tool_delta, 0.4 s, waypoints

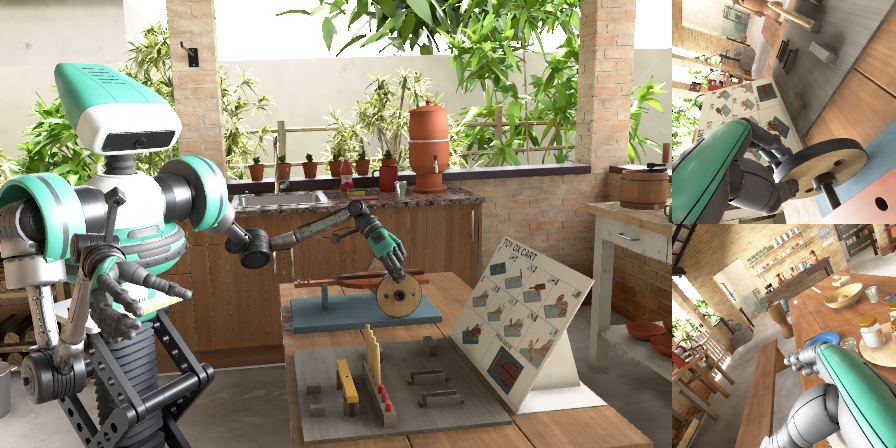R -251 252 769, 89 34 -30, -29 -8 -95, 96, tips 15 -12 123, 21 106 124, 4 106 125, -13 107 122, -28 104 102. L 156 460 1575, 52 86 4, -13 3 99, 9, tips 15 -35 124, 25 -58 126, 7 -59 125, -10 -43 56, -22 -42 51. Base. Camera 603, -1 19 98, 100 4 0

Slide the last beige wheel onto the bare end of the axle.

R500500500 L500529499500500500491t503479492i497512496m499509496r500500500l501501501 B500500500
